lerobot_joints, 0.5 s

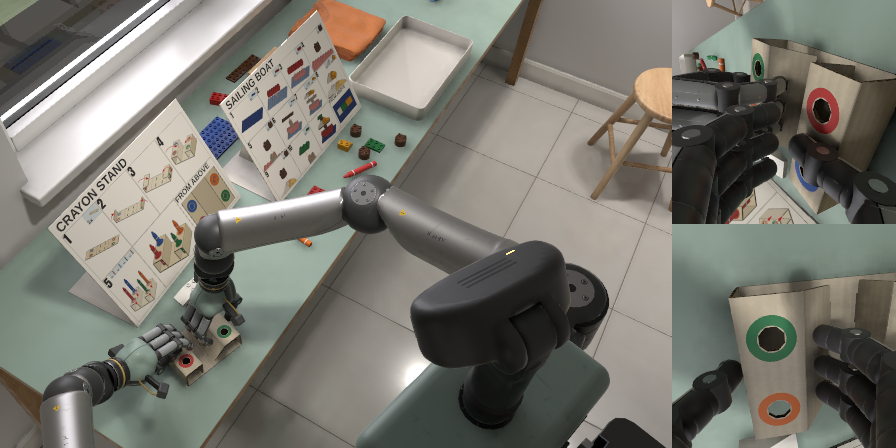R joints 87 -2 -113 52 -63 16 59, 621 29 48, 0 14 -99, 2 99 14, 50, tips 0 -39 145, 23 29 147, 0 29 147, -23 30 147. L joints 68 42 -93 69 -34 40 40, 623 120 71, 7 -85 -53, -4 53 -85, 6, tips 0 13 145, 23 -11 147, 0 -11 147, -23 -11 147. Torso joints 710. Base. Camera -32 379 1336, 41 -45 -79, -71 -71 3
{"right_j1.pos": 86.9, "right_j2.pos": -1.8, "right_j3.pos": -112.8, "right_j4.pos": 52.1, "right_j5.pos": -62.9, "right_j6.pos": 15.6, "right_j7.pos": 59.1, "right_grip.pos": 40, "right_thumb_x.pos": 0.0, "right_thumb_y.pos": -38.6, "right_thumb_z.pos": 145.0, "right_index_x.pos": 23.0, "right_index_y.pos": 28.9, "right_index_z.pos": 147.3, "right_middle_x.pos": 0.0, "right_middle_y.pos": 29.2, "right_middle_z.pos": 147.2, "right_ring_x.pos": -23.0, "right_ring_y.pos": 30.1, "right_ring_z.pos": 146.5, "left_j1.pos": 68.1, "left_j2.pos": 41.6, "left_j3.pos": -92.7, "left_j4.pos": 68.5, "left_j5.pos": -34.0, "left_j6.pos": 40.0, "left_j7.pos": 40.0, "left_grip.pos": 5, "left_thumb_x.pos": 0.0, "left_thumb_y.pos": 12.6, "left_thumb_z.pos": 144.8, "left_index_x.pos": 23.0, "left_index_y.pos": -11.4, "left_index_z.pos": 147.0, "left_middle_x.pos": 0.0, "left_middle_y.pos": -11.4, "left_middle_z.pos": 146.8, "left_ring_x.pos": -23.0, "left_ring_y.pos": -11.2, "left_ring_z.pos": 146.7, "t1.pos": 710.4, "forward.pos": 0.0, "left.pos": 0.0, "turn_left.pos": 0.0}

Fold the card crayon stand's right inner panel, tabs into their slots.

{"right_j1.pos": 86.9, "right_j2.pos": -1.7, "right_j3.pos": -112.9, "right_j4.pos": 52.2, "right_j5.pos": -62.9, "right_j6.pos": 15.6, "right_j7.pos": 59.0, "right_grip.pos": 40, "right_thumb_x.pos": 0.0, "right_thumb_y.pos": -38.3, "right_thumb_z.pos": 145.0, "right_index_x.pos": 23.0, "right_index_y.pos": 31.7, "right_index_z.pos": 145.9, "right_middle_x.pos": 0.0, "right_middle_y.pos": 29.4, "right_middle_z.pos": 146.7, "right_ring_x.pos": -23.0, "right_ring_y.pos": 30.2, "right_ring_z.pos": 146.2, "left_j1.pos": 67.1, "left_j2.pos": 41.0, "left_j3.pos": -92.9, "left_j4.pos": 67.3, "left_j5.pos": -33.6, "left_j6.pos": 40.7, "left_j7.pos": 39.7, "left_grip.pos": 20, "left_thumb_x.pos": 0.0, "left_thumb_y.pos": 30.9, "left_thumb_z.pos": 148.4, "left_index_x.pos": 23.0, "left_index_y.pos": -11.6, "left_index_z.pos": 146.7, "left_middle_x.pos": 0.0, "left_middle_y.pos": -11.7, "left_middle_z.pos": 146.8, "left_ring_x.pos": -23.0, "left_ring_y.pos": -11.7, "left_ring_z.pos": 146.7, "t1.pos": 709.7, "forward.pos": 0.0, "left.pos": -0.1, "turn_left.pos": 0.0}
